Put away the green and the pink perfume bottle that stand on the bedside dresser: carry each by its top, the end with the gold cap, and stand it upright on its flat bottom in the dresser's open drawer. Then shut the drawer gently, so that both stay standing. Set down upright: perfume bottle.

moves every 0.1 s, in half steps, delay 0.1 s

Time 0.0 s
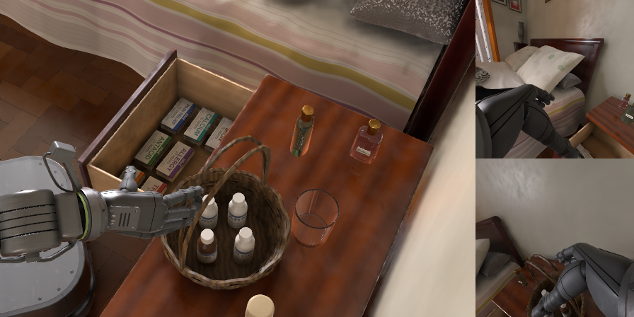C557 R481679356529555578594500465081t513490603i518589604m503590605r489590602l476588586e373666322 L450704497558565450429510430081t513510603i518411604m503411605r489410602l476412586e334678494

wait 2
Ri501500500r500491501l500498501
Rm501500500r500464495l502480506
Ri502500500m502500500r502447472l505455497
Rr502458456l506449473
Rr502482464l503469461
Rl501491472
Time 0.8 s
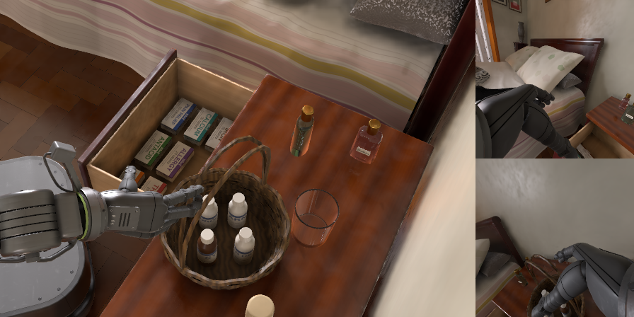C557 R481679356529555578594500465081t513490603i520589604m505590605r491534567l482534572e373666322 L450704497558565450429510430081t513510603i518411604m503411605r489410602l476412586e334678494

Rl500501487
Ri500499500r500500496l501501495
R509490509500502500500t500506501i500491501m500494500
R523478525498504500500t500511501i500486501m500488500
R542464548496508501500t500512501i500487500m500488500
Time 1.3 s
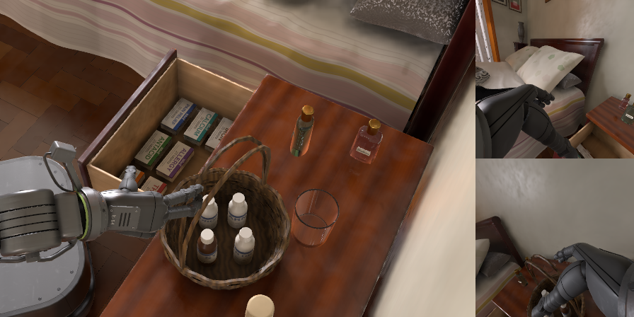C557 R482679356529555578594500465079t513493604i520583605m505586605r491533556l482533550e374667322 L450704497558565450429510430081t513510603i518411604m503411605r489410602l476412586e334678494

R561456569494510503500t500512500i500495500m500488500
R575456583494514503500t500505500i500495500m500495500
R584460592492518503500t500505500m500495500
R586472596492520503500t500506500i500496500
R587484599490522503500t501517499i500492500m500493499r500500498l500500498
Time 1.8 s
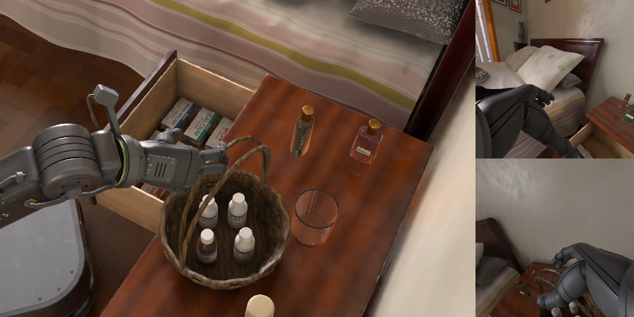C557 R497671372535559573590501457053t513506605i520571605m505572605r491533556l482533550e396676332 L451704497558565451429510430081t513510603i518411604m503411605r489410602l476412586e334678494

R587498601492522503500t500503500i500498500m500498500r500500499l500499500
R587512601494522503500t500496500i500502500m500501500
R583524602495520503500l500500501
R581534602495518503500
R579540604496516501500e568494596
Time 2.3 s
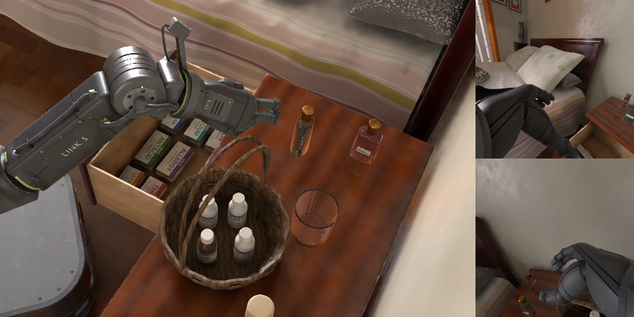C557 R516673393543564563582501443048t513509605i520570605m505571605r492533555l482533550e417681356 L451704497558565451429510430081t513510603i518411604m503411605r489410602l476412586e334678494

R577544601496516501500e568482578
R570544592496514501500e567474554
R560544579498512502500e564470535 L498498500
R546538559498508502500e554472521
R531530539498506500500e539478513
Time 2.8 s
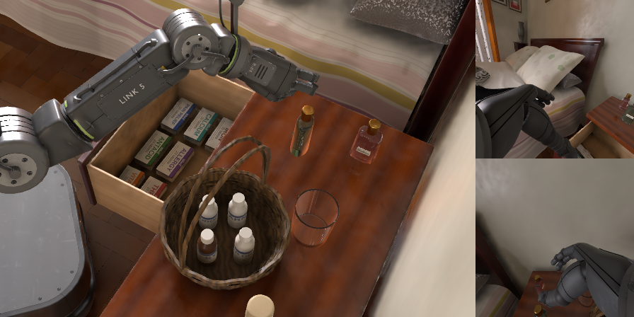C557 R532681413549566557576500435049t513508605i520570605m505571605r492533555l482533550e431676367 L451704497558565450429510430081t513510603i518411604m503411605r489410602l476412586e334678494

R517522521e523486507
R507512509
hold
hold
hold
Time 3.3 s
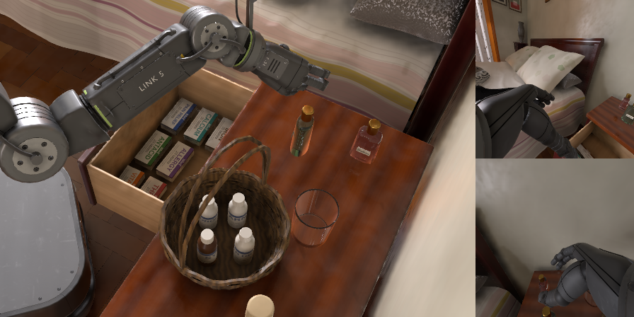C557 R536685417550566555574499433049t513508605i520570605m505571605r492533555l482533550e434674368 L450704497558565450429510430081t513510603i518411604m503411605r489410602l476412586e334678494

hold
hold
hold
R496498497
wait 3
R498500498 L498500500
R498508498e502508500 L498508500e500510500
R498520498e502522502 L498520498e500522500
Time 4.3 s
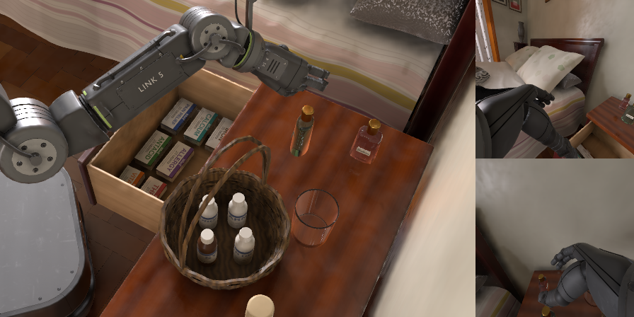C557 R536685416550566555574500433049t513508605i520570605m505571605r492533555l482533550e434674368 L450704497558565450429510430081t513510603i518411604m503411605r489410602l476412586e334678494

R498538500e502538502 L498538498e500538500
R500552500e500548502 L498552498e502548500
R500562500e500554502 L498562500e502554500
R498562500e500554502 L498562500e502556500
R498556500e500554502 L498556500e502554500
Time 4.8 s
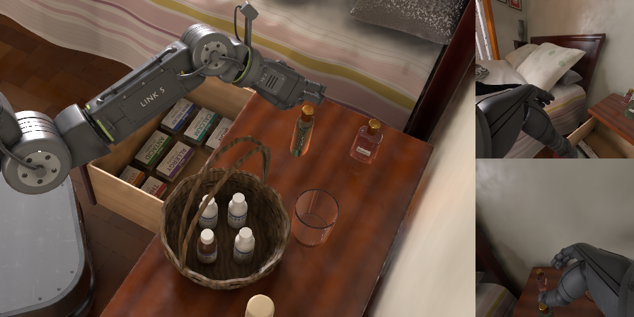C557 R536696416550567555574500433049t513508605i520570605m505571605r492533555l482533550e433684368 L450715497558565450429510430081t513510603i518411604m503411605r489410602l476412586e334688494

R498552498e500552502 L498552498e502554500
R498550498e502552500 L498550498e502552500
R498552498e502552500 L498552498e502554500
R498550500e502552500 L500552500e502554500
R498548500e502552502 L500550500e502554500
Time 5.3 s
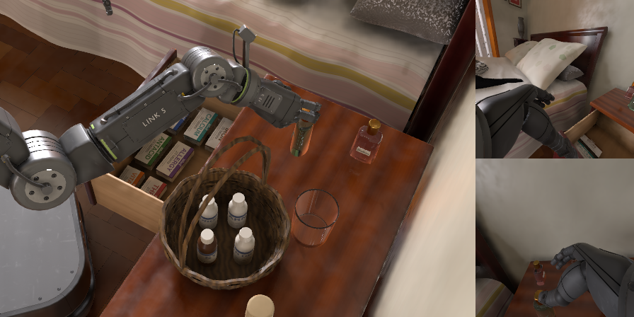C557 R536708416550567555574500433049t513508605i520570605m505571605r492533555l482533550e433696368 L450727497558565450429510430081t513510603i518411604m503411605r489410602l476412586e334699494

R498550500e502552502 L500550500e502554500
R498546500e502552500 L498546500e500552500
R498536498e504548499 L498536500e500550500
R498520498e504530501 Le500534500
Re504514501
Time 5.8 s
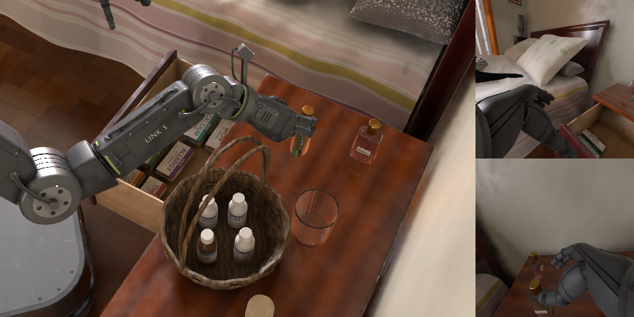C557 R536717416550567555574500433049t513508605i520570605m505571605r492533555l482533550e433706368 L450736497558565450429510430081t513510603i518411604m503411605r489410602l476412586e334710494

hold
hold
R508516513t500503500i500498500m500498500
R519532527t500506500i500495500m500495500e518488519
R525542536502500500500e530482520
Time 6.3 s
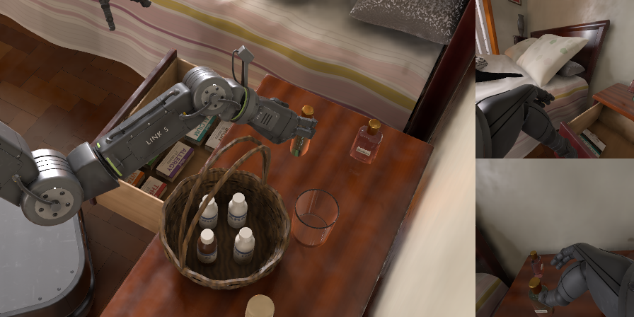C557 R537719418550566555574499433045t513511605i520568605m505569605r492533555l482533550e435706370 L450736497558565450429510430081t513510603i518411604m503411605r489410602l476412586e334710494

R527544536t500505500i500495500m500495500e534476517
R522536529t500504500i500495500m500495500e530478514
R517526521t500504500i500495500m500495500e524482513
R509516511t500504500i500495500m500495500e515488508
R503506505t500504500i500495500m500495500
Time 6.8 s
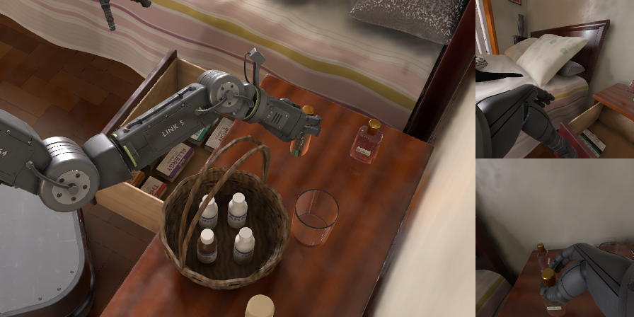C557 R542727424550566556574500433030t513518605i520560605m505561605r492533555l482533550e440702372 L450736497558565450429510430081t513510603i518411604m503411605r489410602l476412586e334710494

Rt500504500i500495500m500495500
Rt500504500i500495500m500495500
Rt499505500i500495500m500495500
Rt499505500i500495500m500495500
Rt500501500i500499500m500499500
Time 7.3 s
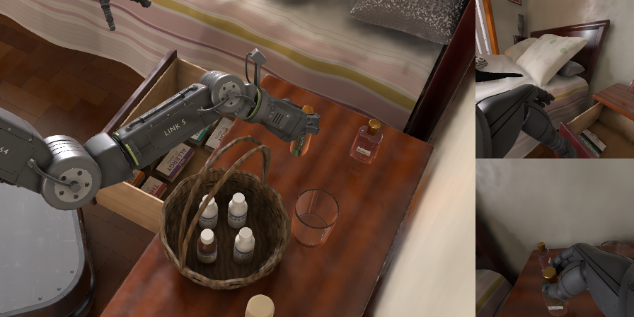C557 R542727424550566556574500433019t513522605i520553606m505554606r492533555l482533550e440701372 L450736497558565450429510430081t513510603i518411604m503411605r489410602l476412586e334710494

Rt501505498i500497499m500498499
Rt501510497i499496498m500497498r500501498l500500498
Rt501513496i499494498m500495498r500500497l501500498
Rm500495498l501500498
Ri499494498m500494498r500500498l501500498
Rr500500498
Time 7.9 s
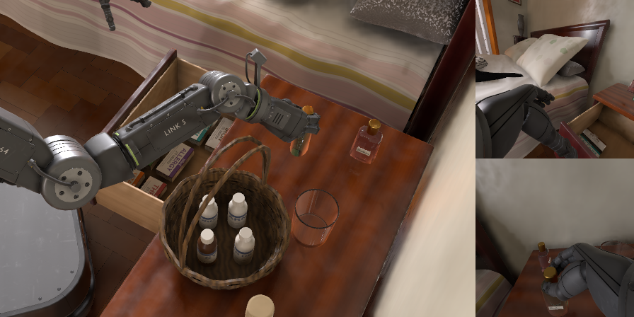C557 R542727424550566556574500433017t513524604i520553605m505554605r492533552l482533548e440701372 L450736497558565450429510430081t513510603i518411604m503411605r489410602l476412586e334710494

R498490500r500500498l500500498
R500474500
R489460505r500500498l500500498
R472452512
R446454523500498500500
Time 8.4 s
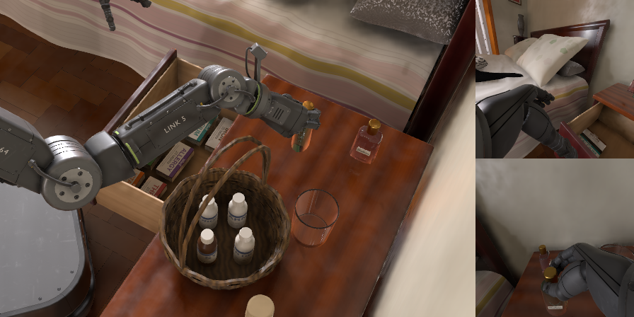C557 R541722425550566556574500433017t513523604i520553605m505554605r492533549l482533545e440702372 L450736497558565450429510430081t513510603i518411604m503411605r489410602l476412586e334710494

R423460534500496500500r500501499l500501499
R404468541500494500500e460530495
R395478548500494500500e456532496
R388486549500494500500
R388494549500494500500r500501499l500501499
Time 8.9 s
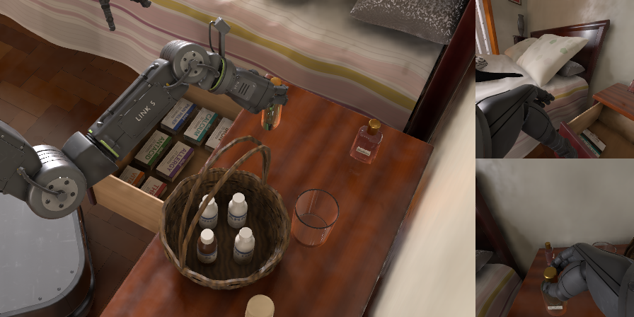C557 R521716434548566557576500436017t513523604i520553605m505554605r492534548l482534544e432708371 L450736497558565450429510430081t513510603i518411604m503411605r489410602l476412586e334710494

R386502549500494502500
R387514547
R394530540e439526506
R405552533t502512497r499501499e439524500
R424574522500500500500e442520494
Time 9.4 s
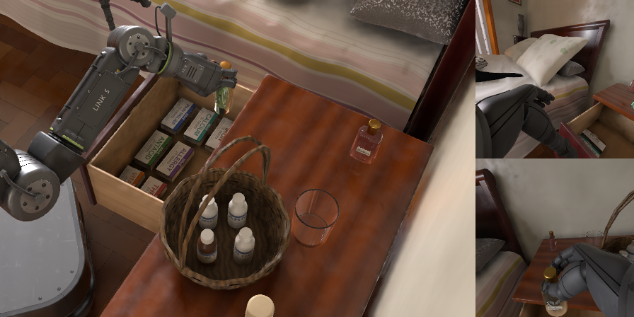C557 R499720443546567558578500437017t513523604i520553605m505554605r492535547l482535543e419714373 L450736497558565450429510430081t513510603i518411604m503411605r489410602l476412586e334710494

R446594509500502500500e448516493
R466608497500504500500e457512492
R481616489500506500500e469508494
R492618485500506500500e478506499
R498616484500506500500e487504504
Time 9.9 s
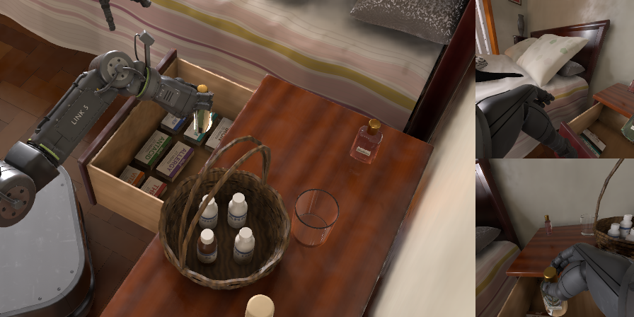C557 R492742444548567557576500435017t513523604i520553605m505553605r491536547l482535543e410717372 L450736497558565450429510430081t513510603i518411604m503411605r489410602l476412586e334710494

R500610482500506500500e493502509
R502598484e498500512
R502578488500504500500e502500514
R501558492
R499536496
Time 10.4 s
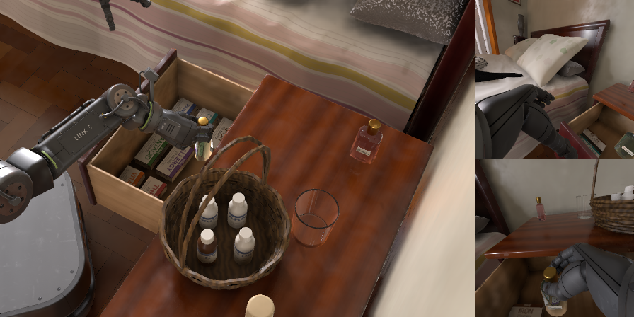C557 R492763441550567555574500432017t513523604i520553605m505553605r491536547l482535543e409717374 L450736497558565450429510430081t513510603i518411604m503411605r489410602l476412586e334710494

R498518498
hold
hold
hold
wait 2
R500496498
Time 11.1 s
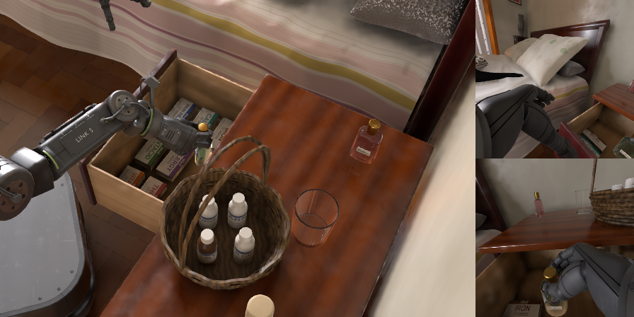C557 R492765441550567555574500432017t513523604i520553605m505553605r491536547l482535543e409717375 L450736497558565450429510430081t513510603i518411604m503411605r489410602l476412586e334710494

hold
hold
hold
R500514498
R500528498
R500538498
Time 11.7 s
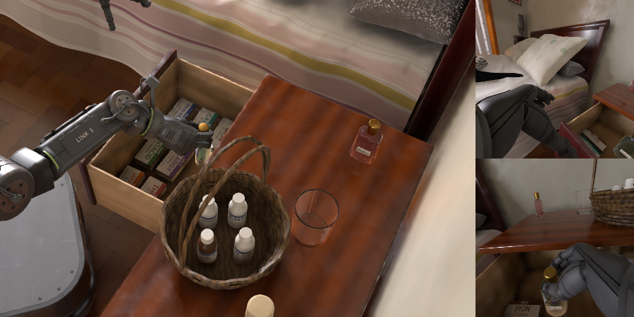C557 R493766441550567555574500432017t513523604i520553605m505553605r491536547l482535543e410717375 L450736497558565450429510430081t513510603i518411604m503411605r489410602l476412586e334710494

R498538498
R498530500
R498524500
R498516498
R498512498t501509498i500496499m499495498
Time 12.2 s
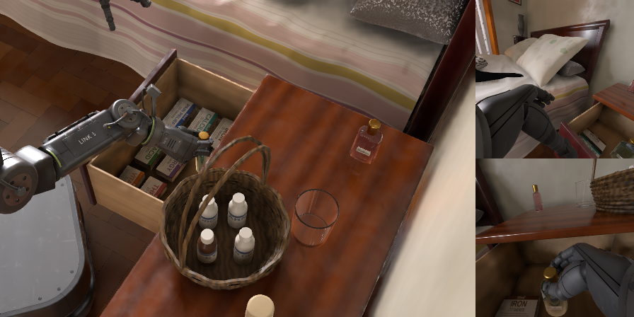C557 R493773441550567555574500432017t513523604i520553605m505553605r491536547l482535543e411716378 L450736497558565450429510430081t513510603i518411604m503411605r489410602l476412586e334710494

R500506500t500503500i500499500m500498500
R502502502t500499500i500501500m500501500
Rt500499500i500501500
Rt500499500i500502500m500502500
Rt500498500i500503500m500503500
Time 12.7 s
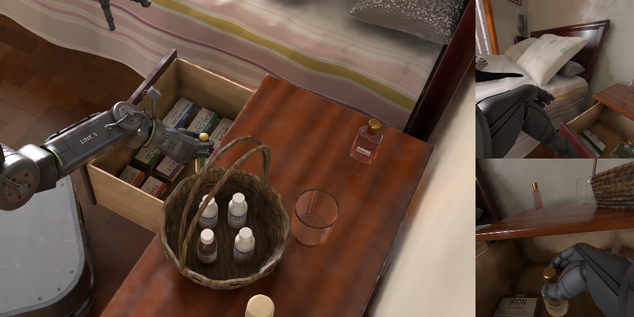C557 R493775441550567555574500432021t513521605i520554605m505555605r491536547l482535543e411716379 L450736497558565450429510430081t513510603i518411604m503411605r489410602l476412586e334710494

Rt500495500i500506500m500507500r500499501l500500501
Rr501498503l500500502
Rt500498500i500504500r500499505l501498504
Rl500499502
Rr500500502l501499504
